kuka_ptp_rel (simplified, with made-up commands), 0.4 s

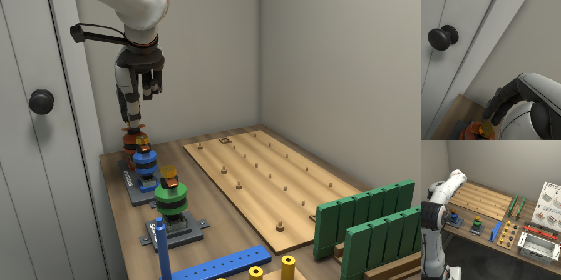R joints 11 9 108 25 72 -113, 566 55 985, -3 7 -100, 48 88 4, 36, tips 21 38 177, 34 95 178, 9 95 178, -14 57 94, -30 55 85. Torso joints 453. Camera 155 -610 1228, 65 66 -38, 69 -72 -5

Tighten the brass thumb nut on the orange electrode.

PTP_REL {A1 -0.69, A2 6.22, A3 -8.16, A4 -8.26, A5 13.35, A6 -14.39}
GRIP(35.6)
